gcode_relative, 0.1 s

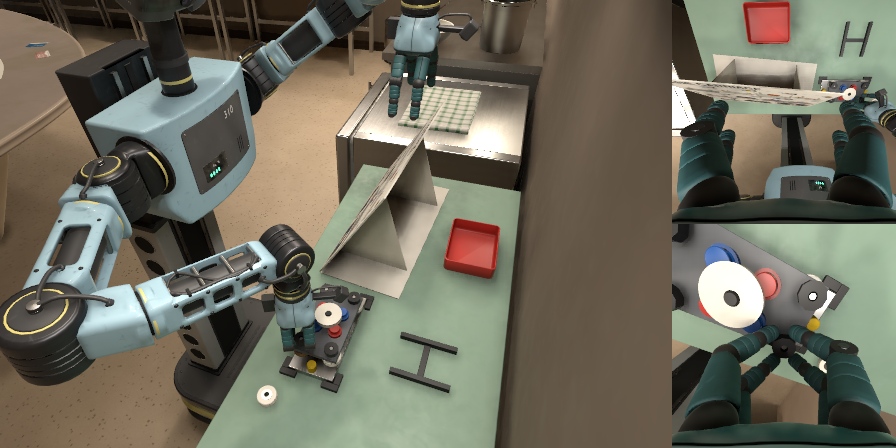R 387 -238 62, 0 0 -100, 44 -90 0, 9, tips 19 -12 131, 19 13 131, -19 12 131, -19 -12 131. L 491 88 401, 0 0 -100, 0 -100 0, 112, tips 19 66 131, 19 -66 131, -19 -66 131, -19 66 131. Base. Camera 637 -611 729, -30 68 -67, 93 37 -5

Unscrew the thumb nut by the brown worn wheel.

T1 G91 G1 X0.0 Y0.5 Z0.0 A0.0 B-0.1 C-2.5 S8.7
